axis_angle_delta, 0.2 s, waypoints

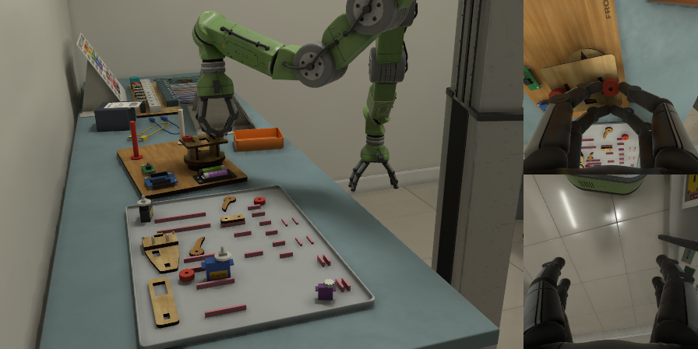R 71 -459 601, 0 0 -100, 99 13 0, 126, tips 18 -74 147, 18 74 147, -18 74 147, -18 -74 147. L 528 -28 924, -3 10 -99, -97 -24 1, 19, tips 19 17 146, 18 -18 146, -18 -6 142, -18 6 142. Base. Camera 313 1284 1314, 8 -93 -36, -100 -7 -3

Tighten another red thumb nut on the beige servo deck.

right position: 0.0 0.0 0.0; rotation: -0.41 0.54 0.73 0.3; thumb: 0.0 0.0 0.0; index: 0.0 0.0 0.0; middle: 0.0 0.0 0.0; ring: 0.0 0.0 0.0
left position: 0.2 0.1 0.0; rotation: 0.01 0.01 -1.00 8.5; gripper: 0.4; thumb: 0.0 -0.5 -0.2; index: 0.0 0.9 -0.3; middle: 0.0 -0.4 0.2; ring: 0.0 0.4 0.2
base: -0.1 0.0 0.0
